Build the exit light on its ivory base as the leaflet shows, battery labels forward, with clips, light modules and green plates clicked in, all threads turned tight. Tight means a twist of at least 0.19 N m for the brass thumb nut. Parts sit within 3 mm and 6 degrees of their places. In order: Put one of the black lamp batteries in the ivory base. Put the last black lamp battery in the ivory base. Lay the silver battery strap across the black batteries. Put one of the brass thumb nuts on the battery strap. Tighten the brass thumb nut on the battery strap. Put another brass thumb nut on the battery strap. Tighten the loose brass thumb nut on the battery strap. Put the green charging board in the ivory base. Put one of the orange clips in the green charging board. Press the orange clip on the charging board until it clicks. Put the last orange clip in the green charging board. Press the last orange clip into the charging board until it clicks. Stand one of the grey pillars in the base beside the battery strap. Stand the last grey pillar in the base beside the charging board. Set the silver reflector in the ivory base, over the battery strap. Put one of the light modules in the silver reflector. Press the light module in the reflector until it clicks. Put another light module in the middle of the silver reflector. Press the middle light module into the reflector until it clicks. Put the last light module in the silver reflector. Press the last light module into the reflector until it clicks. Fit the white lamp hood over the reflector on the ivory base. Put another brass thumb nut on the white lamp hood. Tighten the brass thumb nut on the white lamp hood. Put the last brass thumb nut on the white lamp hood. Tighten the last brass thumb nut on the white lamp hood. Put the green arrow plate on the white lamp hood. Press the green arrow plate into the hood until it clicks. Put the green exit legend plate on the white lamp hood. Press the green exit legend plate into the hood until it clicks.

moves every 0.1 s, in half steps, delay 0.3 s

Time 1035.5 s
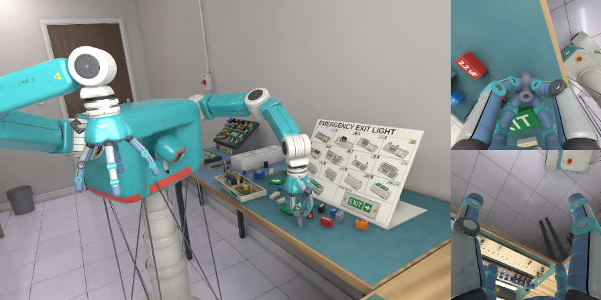C514 R444542393500600500596500529126t500427623i572500623m500572623r428500623e373504392 L547607464500600500435500424012t500512623i512500624m500487624r487500624e531528530

L489442586500502500500
L485442605
L482446613e524426604
L481452616501502502500
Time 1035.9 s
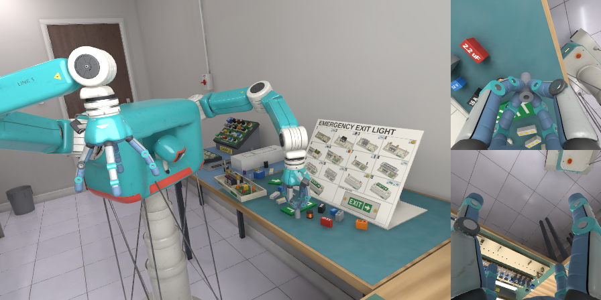C514 R444542393500600500596500529126t500427623i572500623m500572623r428500623e373504392 L546601471500600500435500424011t500512623i511500623m500488623r487500623e535520537

L482456618
L482460613501502502500
L482462605
L487472578503502501500
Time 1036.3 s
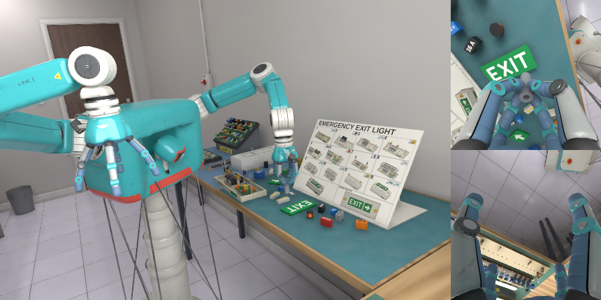C514 R444542393500600500596500529126t500427623i572500623m500572623r428500623e373504392 L543589494500600499434500425011t500512623i511500623m500488623r487500623e540504560

L492480551
R497498499 L496490524
L499496507
hold
